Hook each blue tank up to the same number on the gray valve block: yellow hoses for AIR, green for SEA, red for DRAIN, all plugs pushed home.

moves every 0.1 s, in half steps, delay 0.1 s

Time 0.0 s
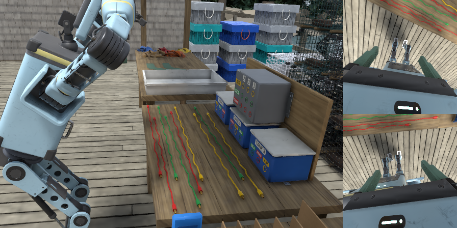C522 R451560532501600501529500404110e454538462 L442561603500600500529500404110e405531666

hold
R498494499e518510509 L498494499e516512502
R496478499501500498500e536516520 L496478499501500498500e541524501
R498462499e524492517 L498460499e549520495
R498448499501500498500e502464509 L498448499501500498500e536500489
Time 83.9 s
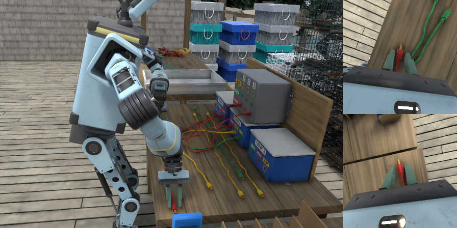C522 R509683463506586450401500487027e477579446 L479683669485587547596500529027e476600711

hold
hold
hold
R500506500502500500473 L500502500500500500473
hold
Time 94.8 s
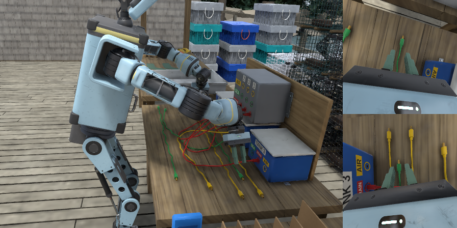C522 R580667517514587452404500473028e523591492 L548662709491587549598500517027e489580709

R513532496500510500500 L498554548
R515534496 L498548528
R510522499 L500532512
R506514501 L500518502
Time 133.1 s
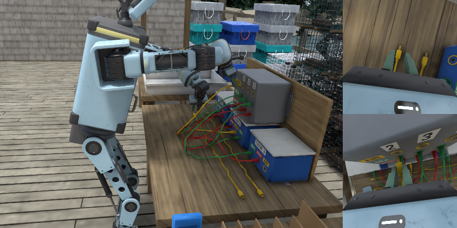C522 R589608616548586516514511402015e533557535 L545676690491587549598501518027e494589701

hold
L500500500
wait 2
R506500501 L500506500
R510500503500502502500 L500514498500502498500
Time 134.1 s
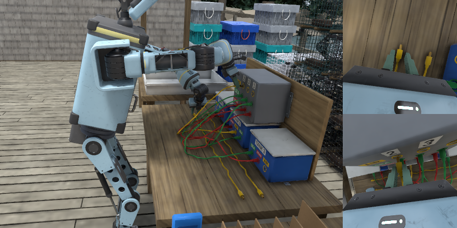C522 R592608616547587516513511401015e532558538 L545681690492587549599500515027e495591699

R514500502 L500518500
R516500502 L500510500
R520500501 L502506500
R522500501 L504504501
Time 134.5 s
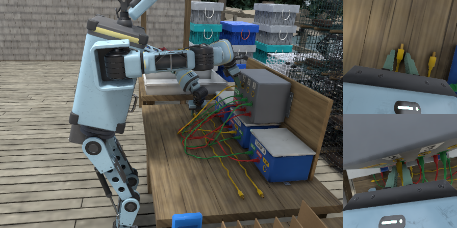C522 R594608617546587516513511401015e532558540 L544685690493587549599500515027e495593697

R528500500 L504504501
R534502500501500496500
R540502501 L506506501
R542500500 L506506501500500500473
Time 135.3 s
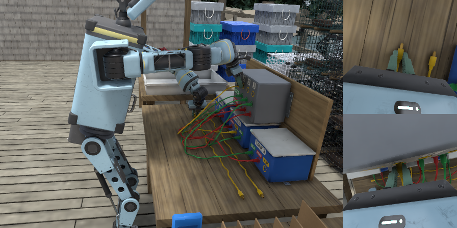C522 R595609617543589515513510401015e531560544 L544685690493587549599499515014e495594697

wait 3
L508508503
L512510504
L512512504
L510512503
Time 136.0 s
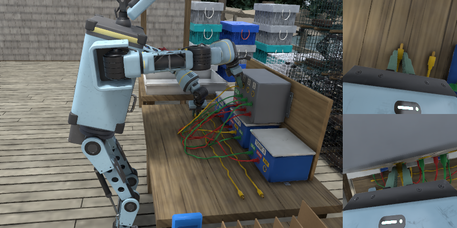C522 R595609617543589515513510401015e531560544 L545685690493587549599499515014e495594696

hold
L510512503498502500500
hold
R538500501
R524500499
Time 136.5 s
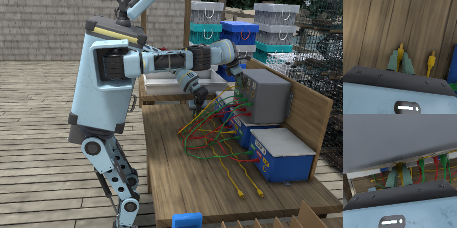C522 R595609617543589515513510401015e531560544 L545685690493587549599500515014e495594696

R512498500
R502498500 L505512505
R498498500
R498498500 L501512504
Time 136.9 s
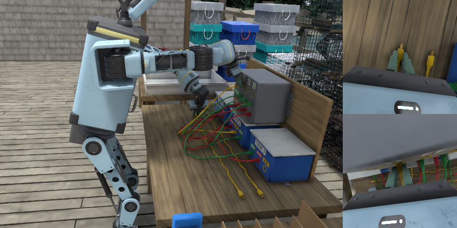C522 R595609617546588516513511401015e532559541 L546685690493587549599500515014e496594696

hold
hold
hold
R496498499498500500516
hold
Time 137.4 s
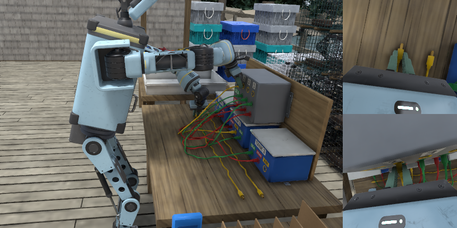C522 R595609617547587516513511402015e532559541 L546685690493587549599500515014e495594696

hold
hold
R502496500
R492486499
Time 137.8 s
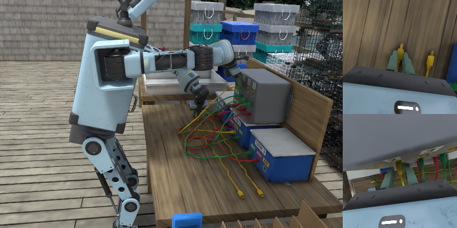C522 R594608617547587515513510401031e532559540 L546685690493587549599500515014e495594696

R477474491
R455468472
R440470454500502500497
R429480440
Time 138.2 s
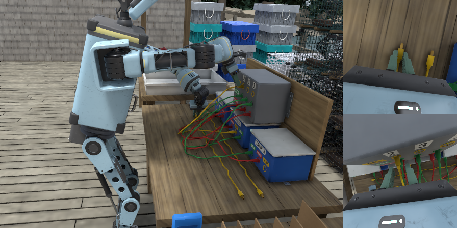C522 R589603613547587515513510401031e533555534 L546685690493587549599500515014e496594696

R429494430500508502500
R437510423500522502500
R448520419498532502500e493488443
R461530410496536503500
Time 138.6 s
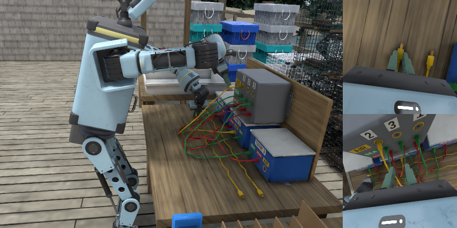C522 R574601598549586512505511401028e532551516 L546685690493587549599500515014e495594696

R474536406496538503500
R484540405497538504500
R490544408497538504500
R496546409496538501500
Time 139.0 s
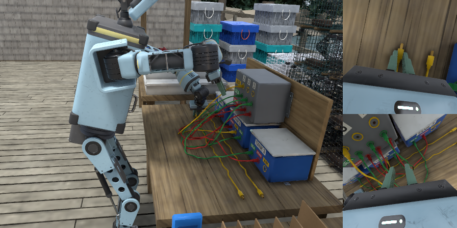C522 R567609578548587497478509403028e531551504 L546685690493587549599500515014e496594697

R500548409496538501500
R502548409496536501500
R506550410496536501500
R508548412498538502500
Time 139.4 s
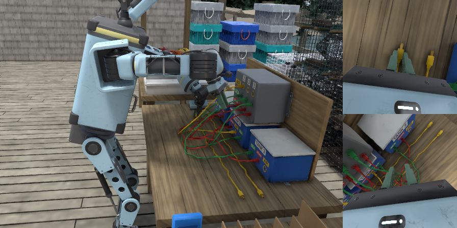C522 R567619557544588481451506413028e528557493 L546685690493587549599500515014e496594697

R508550412498538502500e483518463
R509548412496536501500
R511550413496536501500
R511554415497538504500
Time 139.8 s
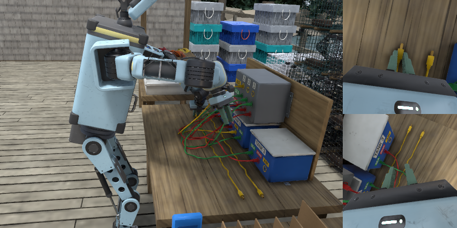C522 R568629538536588468428504430028e524561485 L546685690493587549599500515014e495594696

R511552415498538502500
R511550417496536501500
R509554418496536501500
R508556420498536500500
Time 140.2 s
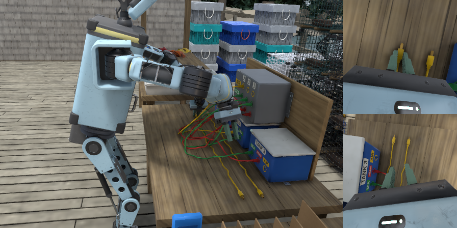C522 R571641518523588458411501454028e521567479 L546685690493587549599500515014e495594696

R510556421498534500500
R510560421498528502500
R512564427498520502500
R511570433498510500500
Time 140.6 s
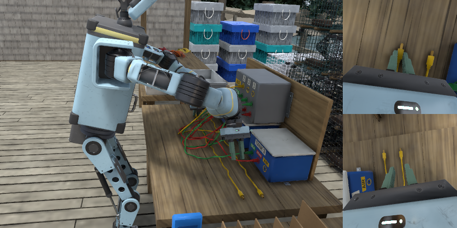C522 R573654500511587452402500478028e518574476 L546685690493587549599500515014e495594696

R510570441
R508564455
R506554472
R504538488e505514511
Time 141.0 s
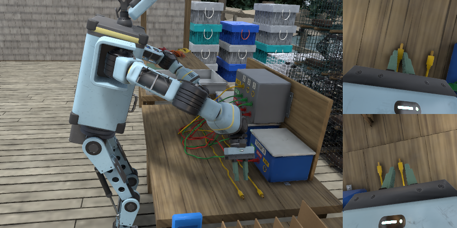C522 R575669487508587451401500483028e517581476 L546685690493587549599500515014e495594696

R502522498
hold
hold
hold
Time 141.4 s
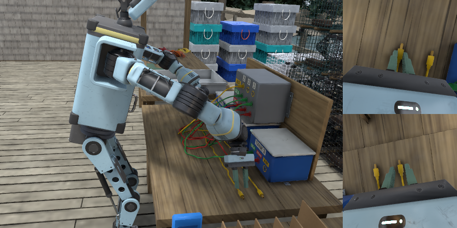C522 R575675485509587451402500483028e517583478 L546685690493587549599500515014e495594696

R502502500
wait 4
R502500502
hold
R504500503
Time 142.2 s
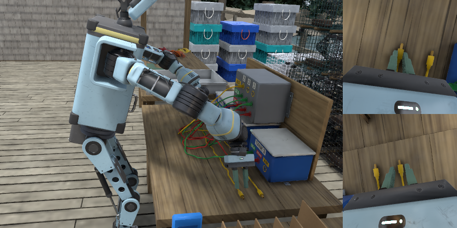C522 R575675485509587451402500483028e517583478 L546685690493587549599500515014e495594696

hold
hold
R502506502500502500500
R501514504
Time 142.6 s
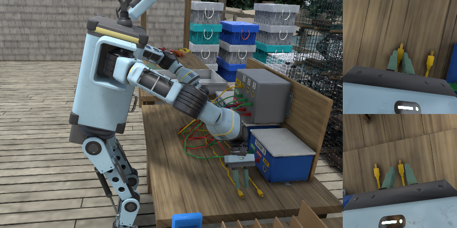C522 R576675485509587451401500483028e517583478 L546685690493587549599500515014e495594696

R501522504500504500500
R502526502500506500500
R502528502
R502526502
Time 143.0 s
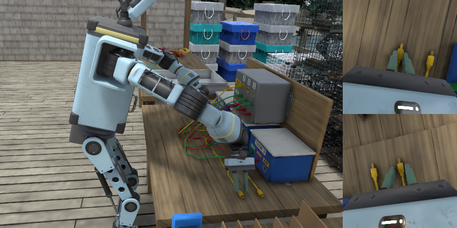C522 R576680486507587451401500486028e518586481 L546685690493587549599500515014e495594696

R502518500
R500512500
hold
hold
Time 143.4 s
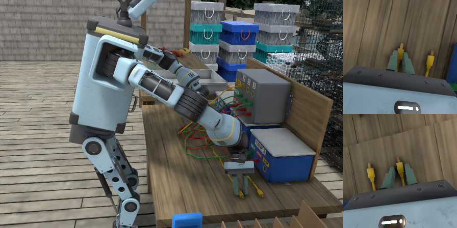C522 R576683486507587451401500486028e519589483 L546685690493587549599500515014e495594696

R502504502502500502473
hold
hold
hold
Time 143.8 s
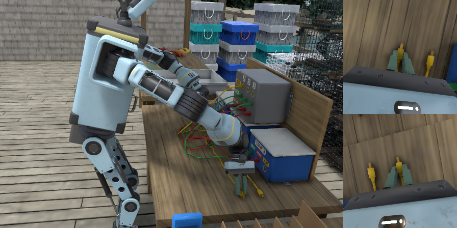C522 R576683486507587452401500486015e519589483 L546685690493587549599500515014e495594696

hold
hold
R498490502 L500496500
R497476504 L500478498
R503464504500488500500 L503442490500506498500
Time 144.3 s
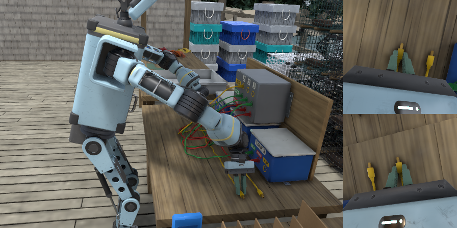C522 R576683486506587452401499486014e519589482 L546685690493587549599500514014e495594697

R501462504500476500500 L505416478500516500500
R501464506500470500500 L506408467498526500500
R501466508500470502500 L509412461498534500500
R501466510500468502500 L512414455498536498500
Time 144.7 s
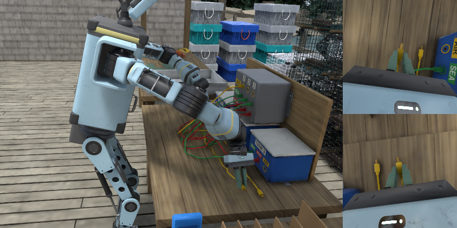C522 R576674487514587453404500471014e517583477 L547668685500587549600499503014e494584702

R502466512502468500500 L511418447498536498500e507450507
R502466514502468500500 L512420439498538500500
R500468514500468502500 L513426433498538500500
R502468516500468500500 L513430431498536498500
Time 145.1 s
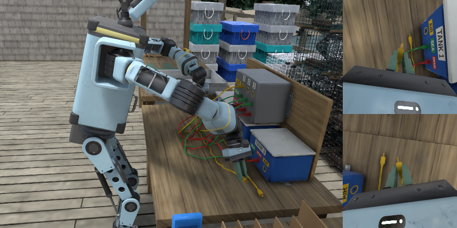C522 R577666490525587458414500448014e514577471 L550650674515588545597497474014e495574704

R501470520500468500500 L511434429498536498500
R499470524500468502500 L512436423498538498500
R498474528500466502500e490478487 L511438419498538498500
R498478530502468500500e493480491 L507444416498538498500
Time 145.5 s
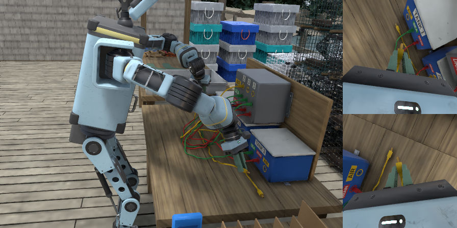C522 R577659495535587465430499429014e510573466 L553634658529588538585495448014e499566701

R502482534502468500500 L507446414498538498500
R503490537500468500500 L506452412498536500500
R505496539500468500500 L504454408498536500500
R509508536502468502500 L502458405498538498500
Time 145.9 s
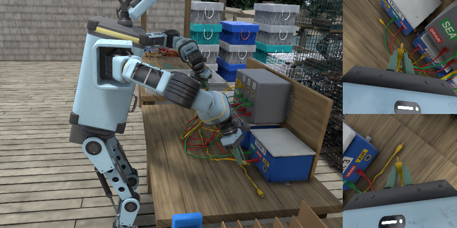C522 R577655502542587475450499413014e509570465 L554622639539588527567493426014e504560694

R516518532502466502500 L503460402496538497500
R517526526500466500500 L507464404496538497500
R517528522500466500500 L513464403498538498500
R518530518502468500500 L522468406498536498500
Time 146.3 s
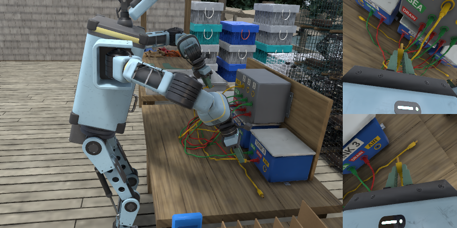C522 R580658509547587487474499404014e511571466 L555613617547587513542491410014e509556684

R518532515502468500500 L538476412498536500500
R518530515500468500500 L565488436498528500500
R522528515500468500500 L587502465498516498500
R530532516500474500500 L597512486498508498500
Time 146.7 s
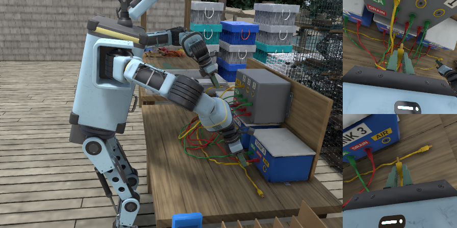C522 R584665513549587499498500400014e512573469 L564608599549587500518490402014e513554673

R538534517500480500500 L599516501498502500500
R545530514 L586514507498500500500
R547522510500496500500e530510546 L567510509
R535512507 L546506506
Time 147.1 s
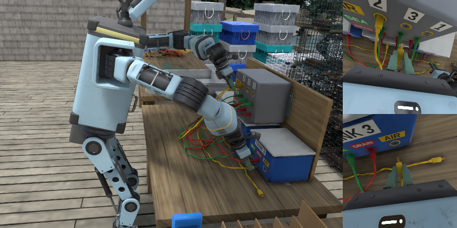C522 R592672517548587506513500401014e517577476 L584611597549587497514489402014e516558664

R524502505 L528502506
R508502501 L512502504
hold
hold
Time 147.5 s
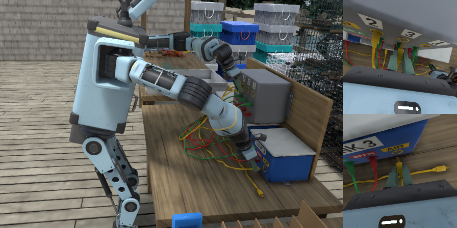C522 R598673518548587507514500401014e521577481 L592611599550587497514489402014e516560661

hold
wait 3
L498498498
R498502498 L494496497
L494496497
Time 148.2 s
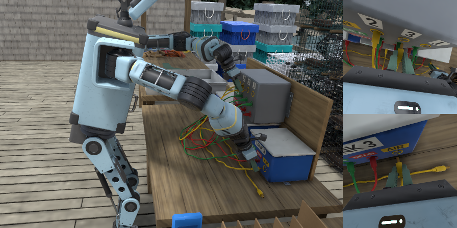C522 R598673518548587507514500401014e521577481 L591611599550587497514489402014e516560661

hold
hold
R506500499500502500500 L506498499
R512500498 L510496499500500502500
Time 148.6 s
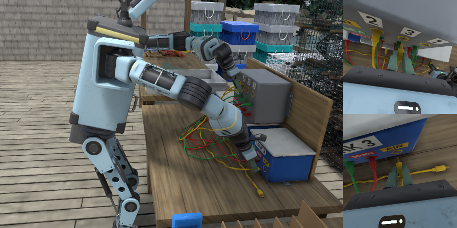C522 R598673518548587507514500401014e521577481 L591611598550587497514489402014e516559661

R514500500 L510496501
R512500502 L510498501
R514500502 L512500502
R514500502 L512500502
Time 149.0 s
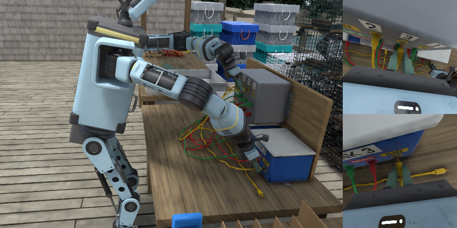C522 R601673518548587506513500401014e522578483 L593610598549587497514489402014e516559659

R514500502 L514500502
R514500500 L514500502
R518500500 L518498502
R524500501 L524498503
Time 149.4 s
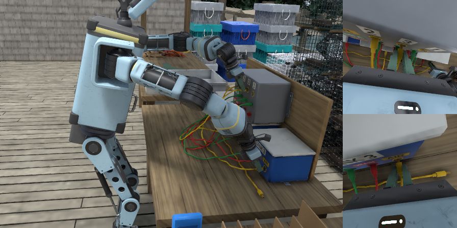C522 R602673518548588506513500401014e523579485 L595610599548587497514489402014e517560657

R528500502 L529498506
R532500502 L531498506
R540500503 L537498507
R546500506 L545498510
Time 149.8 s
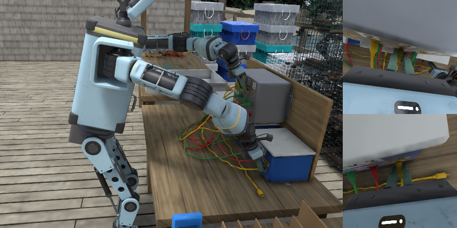C522 R604673518546588506513500401014e524580487 L597610599547588497514489402014e517560655

R542500505 L543498510
hold
hold
R538500503501500492500
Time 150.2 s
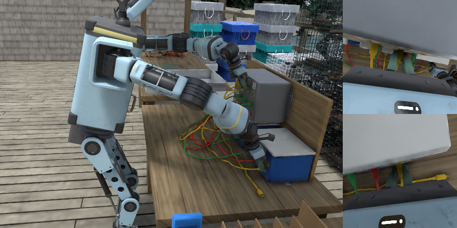C522 R605673519545589506513500401014e524581489 L598611599546589497514490401014e517561653

hold
hold
R524500503 L524498505
R510500501 L512498502
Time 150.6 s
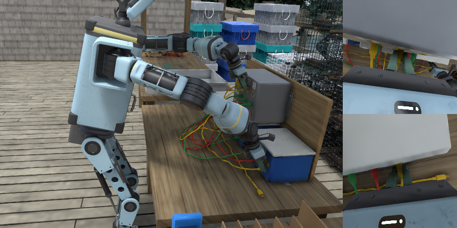C522 R605673519545589505513499401014e525581490 L598611599546589497514490401014e517561653

R500500500 L504498501
R496498499 L498498500
R496498499 L498498500
hold
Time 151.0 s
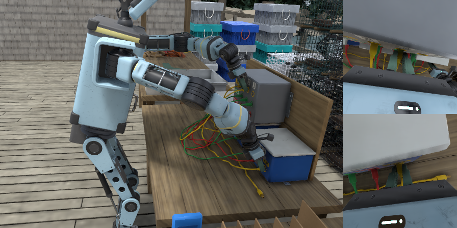C522 R605673519548588506513500401014e524579487 L598611599548587497514489402014e517560656

hold
R496498499500500500516 L496496499500500498516
hold
R496498499 L496496499
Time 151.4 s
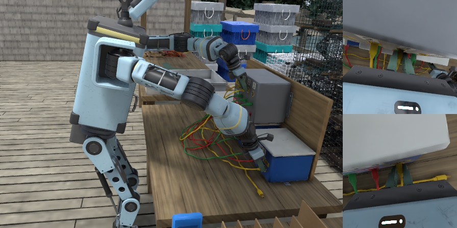C522 R605673519548587506513500401022e524579486 L598611599549587497514489402015e517560656

hold
R496496499 L498496502
R492484499 L488484500
R482470496500504500500 L467470504
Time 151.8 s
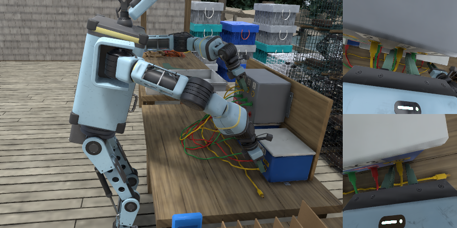C522 R604673518548587506513500401030e523579486 L597610599549587497514489402030e517560657

R473462492500508500500 L440464512
R469464488500516500500 L420468522500498500503
R475470489500524500500 L409484530500494502500
R479480489500528500500 L410502541502484502500
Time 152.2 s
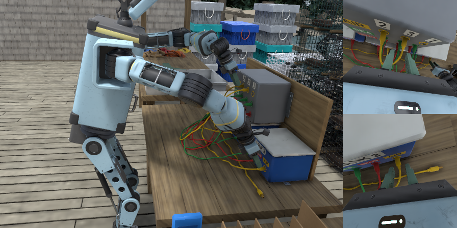C522 R599666517549587503506499400030e520573479 L585603602550587497514489402031e515555667

R478484487500530500500 L416516554504474503500
R476486485500532500500 L429530567504468503500
R476486483500532498500 L445542578501466504500
R478488483498530498500 L463550582501466504500
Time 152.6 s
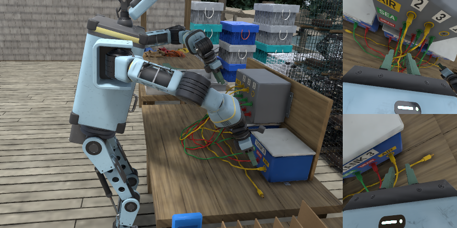C522 R594662514548587492483500401030e518572476 L567606613549587507531491405033e510553680

R478490481498530500500 L473554585504466503500e482516542
R481494475500530500500 L480558588504464503500e481518538
R486498470500530500500 L489558585504466503500
R492498469500530500500 L493558586504466503500
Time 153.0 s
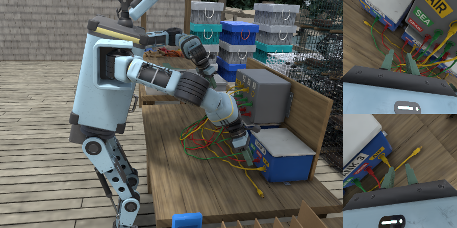C522 R589660509545587480461499408030e517571474 L560618632543588521555493417033e506558690

R494506469500530500500 L494564588503466504500
R500504468498530500500 L501560587504466503500
R502504468498530500500 L501560585504466501500
R506506471500530500500 L501560581502466500500
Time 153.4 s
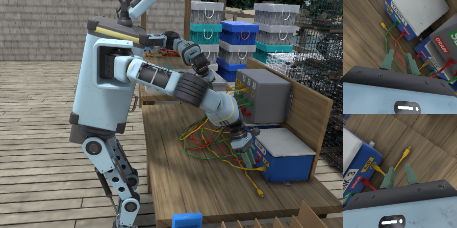C522 R588660502539587470441499420030e517572474 L559631651534588533575496433033e502564697

R508508471500530500500 L504560579502466502500
R508510471498532500500 L505564581504466503500
R508512473498530498500 L506566579504466503500
R509514475500530498500 L508566574502468500500
